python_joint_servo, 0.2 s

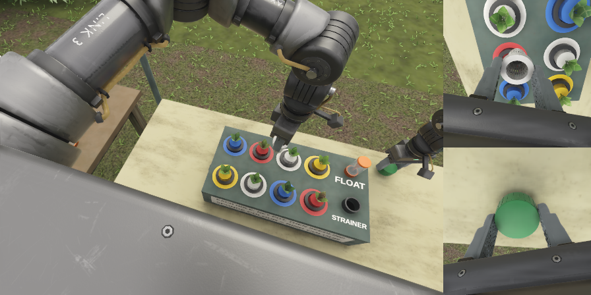R joints 79 34 -126 54 -49 16 -80, 587 -448 34, 0 0 -100, -32 95 0, 53. L joints 100 -7 -108 95 -69 9 85, 446 -43 229, 0 0 -100, -96 29 0, 39. Torso joints 833. Base. Camera 113 22 725, 46 15 -87, 31 -95 0
right.servo_j([1.387, 0.596, -2.206, 0.939, -0.863, 0.276, -1.398])
right.gripper.move(0.053)
left.servo_j([1.751, -0.130, -1.890, 1.651, -1.212, 0.151, 1.483])
left.gripper.move(0.039)
torso.move(0.833)
base.move(0.000, 0.000, 0.000)

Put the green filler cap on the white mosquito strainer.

right.servo_j([1.386, 0.604, -2.206, 0.944, -0.860, 0.276, -1.401])
right.gripper.move(0.051)
left.servo_j([1.752, -0.137, -1.889, 1.647, -1.214, 0.153, 1.485])
left.gripper.move(0.037)
base.move(0.000, 0.000, -0.060)
